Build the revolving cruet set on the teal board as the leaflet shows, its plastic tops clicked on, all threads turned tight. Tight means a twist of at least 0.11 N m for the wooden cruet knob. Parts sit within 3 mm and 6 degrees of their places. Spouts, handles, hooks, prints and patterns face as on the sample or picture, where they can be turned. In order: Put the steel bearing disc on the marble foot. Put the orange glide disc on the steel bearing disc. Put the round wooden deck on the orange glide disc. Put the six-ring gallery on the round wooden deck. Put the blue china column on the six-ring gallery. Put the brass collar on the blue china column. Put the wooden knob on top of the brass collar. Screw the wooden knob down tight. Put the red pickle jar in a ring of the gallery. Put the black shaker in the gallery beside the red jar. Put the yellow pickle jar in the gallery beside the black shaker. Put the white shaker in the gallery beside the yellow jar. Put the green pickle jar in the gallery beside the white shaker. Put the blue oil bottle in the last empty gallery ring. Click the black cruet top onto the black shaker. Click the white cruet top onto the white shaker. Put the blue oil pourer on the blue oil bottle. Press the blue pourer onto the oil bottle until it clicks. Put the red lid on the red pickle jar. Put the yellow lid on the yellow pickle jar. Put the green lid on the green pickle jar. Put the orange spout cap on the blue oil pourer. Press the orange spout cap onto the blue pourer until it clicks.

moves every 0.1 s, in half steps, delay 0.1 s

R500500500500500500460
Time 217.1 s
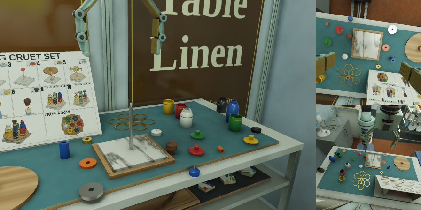C519 R475524413500600500412500453176e549388337

R494512485500492500460
R486530463500478500460
R479546442500468500500
R478554431500464500460
R477556427500462500460
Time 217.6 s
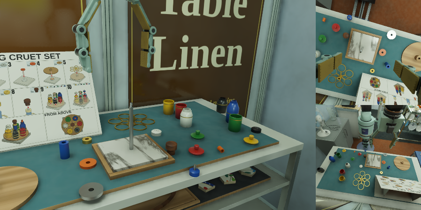C519 R472531405500600500421500439142e546388335

R475556428500462500460
R474558426498462501460
R473564422498462501464
R473570422498462501500
R474572426498462501500
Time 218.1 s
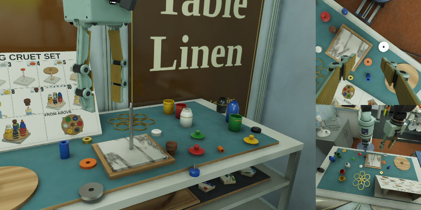C519 R465547385501600501446501416070e539389329

R479570437499462503500
R483568446499462503500
R488566457498462501500
R489566470498462501500
R491558480498464501500
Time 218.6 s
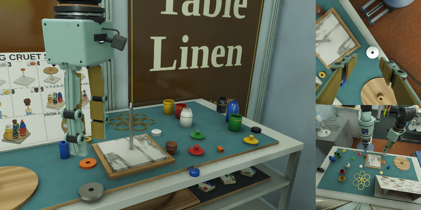C519 R461565371501600501478501403070e529394326

R497548488498470501500
R500532496499480503500
R502516499
R500504500
R498502501
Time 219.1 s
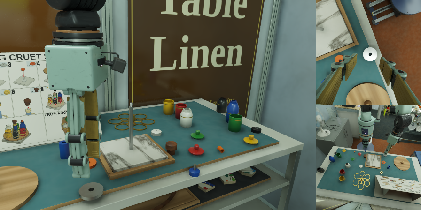C519 R460574369500600500497500400070e523398328

R500502500
hold
hold
R500504500
R503524497
R506548493
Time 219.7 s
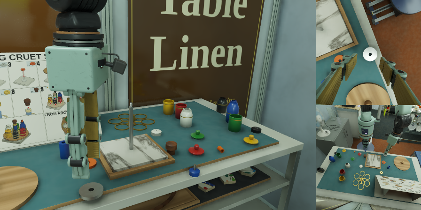C519 R460576368500600500496500400070e523399329

R508562492
R508560494
R505546496500500500500
R500532500
R500514500
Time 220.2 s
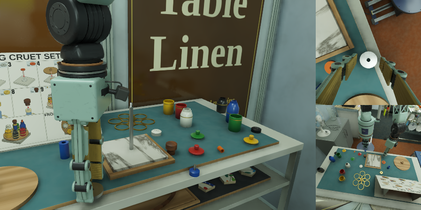C519 R461588367500600500496500400070e517405332

R500506500
hold
R500500500500500500480
hold
hold
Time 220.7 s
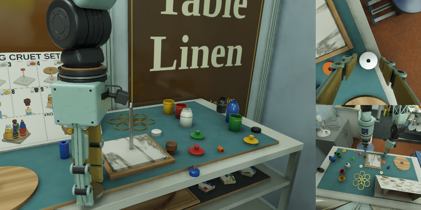C519 R461590367500600500496500400064e516406333

hold
hold
hold
R500500500500500500496
hold
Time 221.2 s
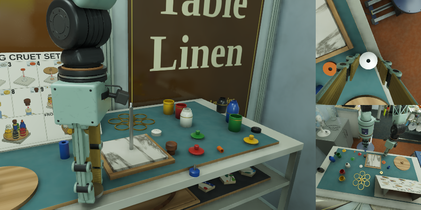C519 R461590367500600500496500400053e516406333

hold
hold
R500470500
R502438504
R507408512
R508404523
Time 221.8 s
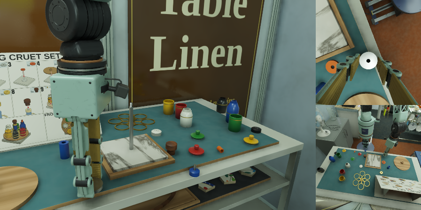C519 R462584367500600500496500400053e519403331

R514404533
R518406542
R522412551
R523416558
R528424564
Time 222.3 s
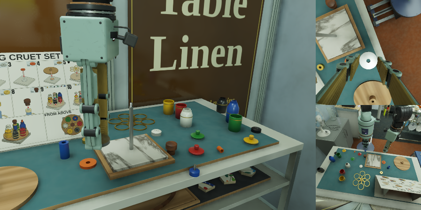C519 R465560376500600500496500400053e534392328

R530430570
R534446579
R538464586
R541484593
R539500590
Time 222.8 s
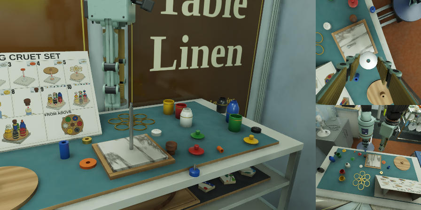C519 R474543398500600499496499400053e545389336

R528516569
R516520541
R507516516
R502508504
hold
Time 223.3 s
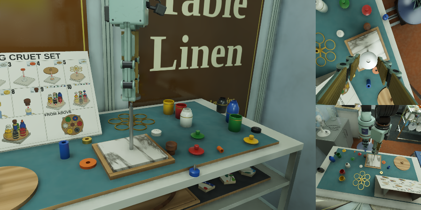C519 R480546410500600499496499400053e545392342

R499502498
hold
hold
hold
R500508500
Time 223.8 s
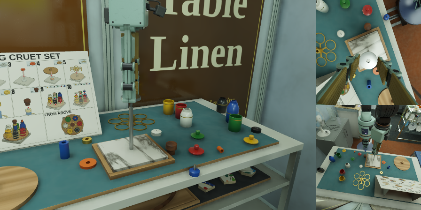C519 R480547410500600500496500400053e545392342

R499518498
R499524498
R500522500
R500518500
R500516500
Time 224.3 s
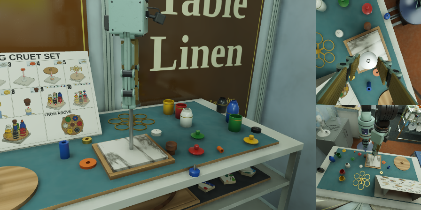C519 R480552410500600500496500400053e543394344

R500510500
hold
hold
hold
R500524500
R500552500
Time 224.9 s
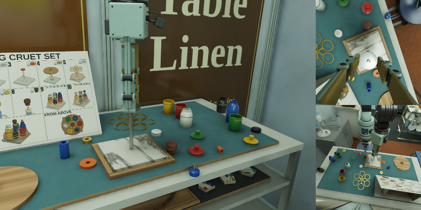C519 R480553410500600500496500400053e543394344

R500574500
R500576500
R501576497
R500578500
R500572500
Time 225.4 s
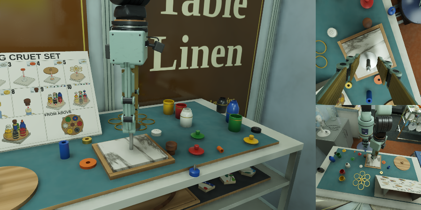C519 R480572410501600500496500400053e535404352

R500562500
R502544499
R500526500
R500510500
R500506500500500500510
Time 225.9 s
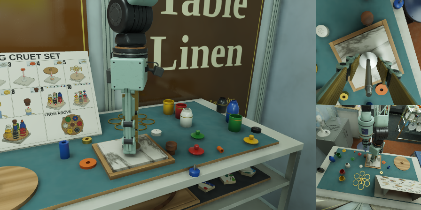C519 R480584410500600500496500400053e532409356

R500502500500500500509
R500500500
hold
hold
hold
R497474497500494500500
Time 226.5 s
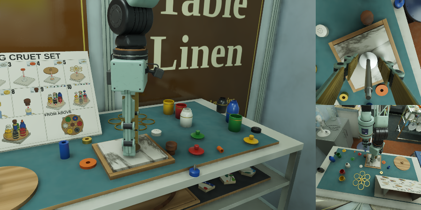C519 R480585410500600500496500400062e531409356

R489450494500488500500
R463444481500480500500
R439462470500474500497
R421488460500474500500
R417506455500478500500
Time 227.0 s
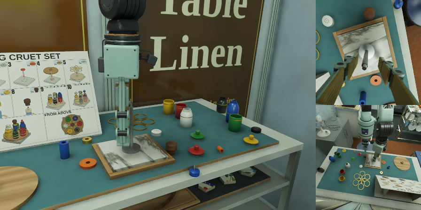C519 R473576407500600500509500400061e531405350

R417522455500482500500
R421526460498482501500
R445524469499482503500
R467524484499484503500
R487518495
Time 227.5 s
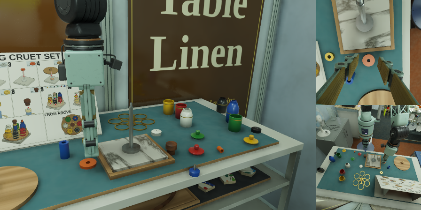C519 R453581396501600500528500404059e517412345

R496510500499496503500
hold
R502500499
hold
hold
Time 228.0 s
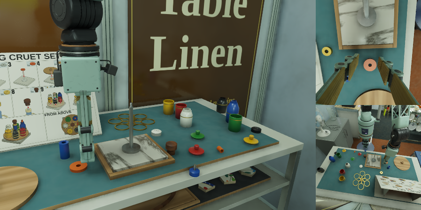C519 R452582395500600500531500405059e517413345

hold
R494476496
R486456489
R464452472
R444474457
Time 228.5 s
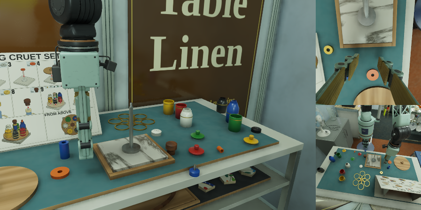C519 R451578394500600500531500405059e518411343

R434506450
R443528455
R462538473
R484534488
R497522499
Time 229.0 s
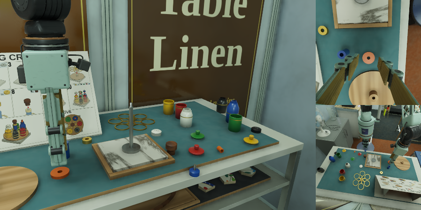C519 R438580384501600500531500405059e509415337

R501512502
hold
R502500499
hold
hold
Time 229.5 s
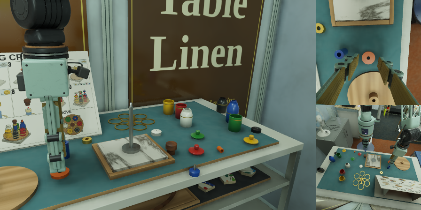C519 R438582384500600500531500405059e509416338

R500520500
R500538500
R500542500
R500528500
R502512499
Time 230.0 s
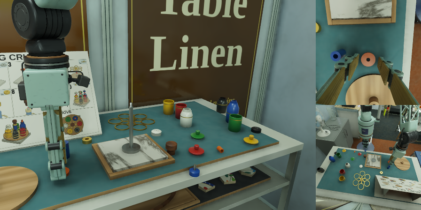C519 R437588384500600500531499405059e507419339

hold
hold
R498500501500500500482
hold
hold
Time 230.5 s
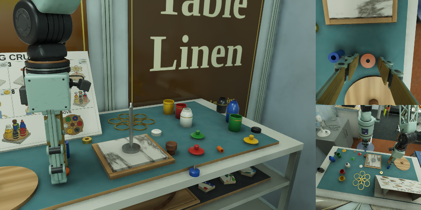C519 R438590384500600500531500405058e506420340

hold
hold
hold
R500500500500500500497
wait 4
R503466503
R510430507
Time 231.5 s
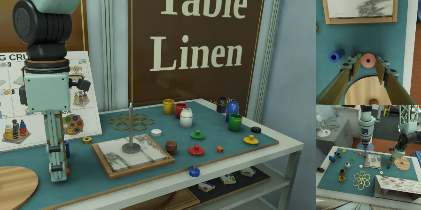C519 R438590384500600500531500405043e506420340

R524402516
R539402524
R556406534
R568410540
R575422546
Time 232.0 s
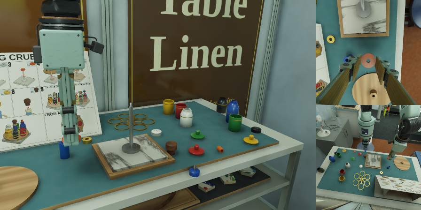C519 R447566390499600500531501405043e519407337

R578430549
R583434549
R586438552
R589446555
R587456554
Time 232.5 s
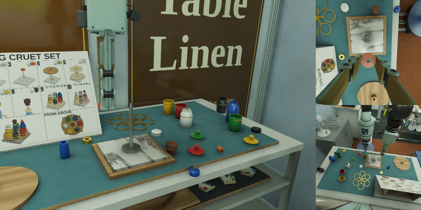C519 R469547404499600500531500405043e540393339

R569482542
R544510526
R519522514
R506514504
hold
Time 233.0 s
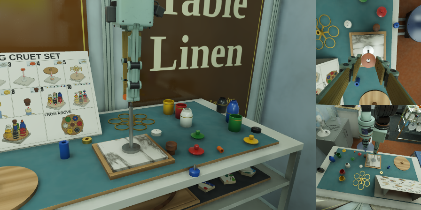C519 R480547410499600499531499405043e546391342

hold
hold
hold
R500510500
R500520500
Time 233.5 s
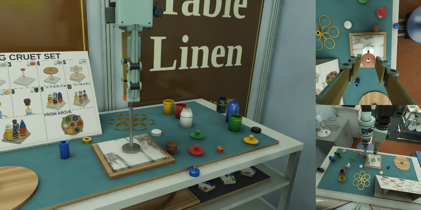C519 R480547410500600500531500405043e545392342

R500526500
R499522498
R499518498
R500518500
hold
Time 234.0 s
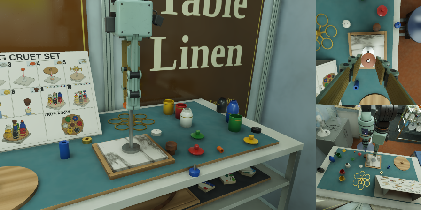C519 R480552410500600500531500405043e543394344

hold
hold
R500500500
hold
R500518500
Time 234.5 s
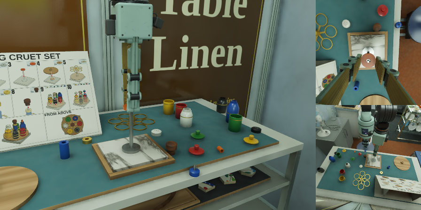C519 R480554410500600500531500405043e543394344

R500548500
R500576500
R500590500
R500590500
R500590500
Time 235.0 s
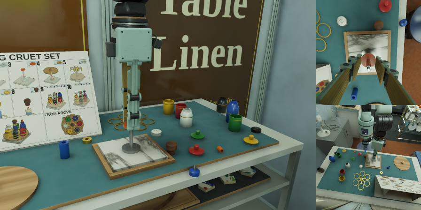C519 R480569410501600499531499405043e538400349

R500574500
R500550500
R500526500
R502510499
R502502499501500502510
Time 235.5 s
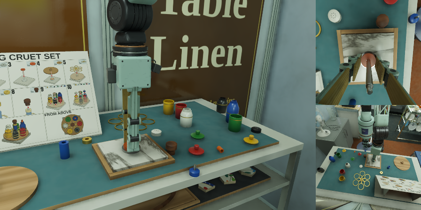C519 R480583410500600500531499405043e532409356

R500502500
hold
hold
R500500500
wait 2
R494468496
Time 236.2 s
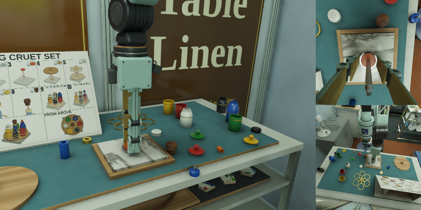C519 R480583410500600500531500405053e532408356

R484438489
R458430473
R428452455
R408480444
R404492440499500498495
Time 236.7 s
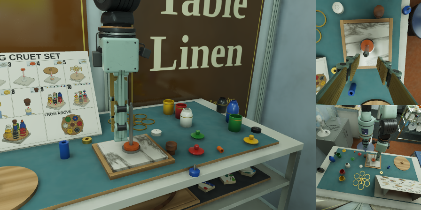C519 R469571403500600500531500405053e532403348

R404506440
R401508439
R404508440
R404508440
R404510440
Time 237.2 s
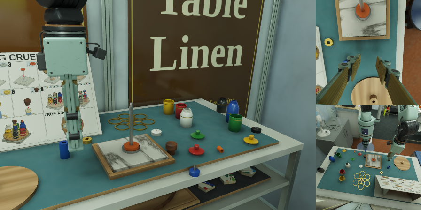C519 R445572388501600500531500405048e518408339

R402510440
R402510440
R404510440
R404514440
R407516442
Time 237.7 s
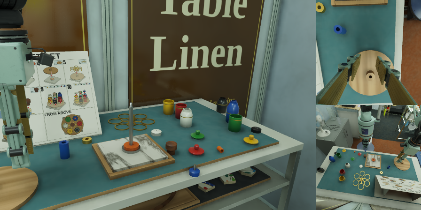C519 R420574372502600500531500405048e503417330

R429520457
R453522473
R479516487
R494510496
hold
